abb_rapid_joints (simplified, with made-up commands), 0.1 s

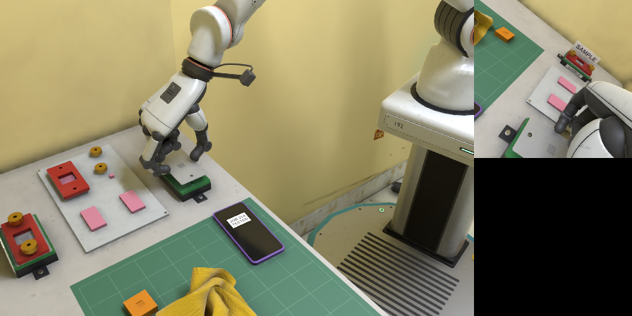R joints 40 31 105 43 24 -76, 585 -343 841, -6 2 -100, 98 -21 -6, 30, tips 22 31 159, 23 101 157, 9 63 94, -14 59 84, -31 58 76. Torso joints 503. Camera 1086 258 1449, -60 -53 -60, -66 75 0
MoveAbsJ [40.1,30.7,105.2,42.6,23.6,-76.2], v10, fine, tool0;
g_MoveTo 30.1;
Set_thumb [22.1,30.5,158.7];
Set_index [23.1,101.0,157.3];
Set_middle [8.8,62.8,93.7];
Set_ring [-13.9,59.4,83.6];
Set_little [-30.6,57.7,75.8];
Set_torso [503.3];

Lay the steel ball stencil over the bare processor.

MoveAbsJ [40.0,31.2,105.2,43.9,23.2,-77.3], v60, fine, tool0;
g_MoveTo 14.9;
Set_thumb [22.5,33.7,158.0];
Set_index [23.4,98.6,156.3];
Set_middle [8.8,62.4,94.4];
Set_ring [-13.9,59.7,83.4];
Set_little [-30.2,57.6,76.4];
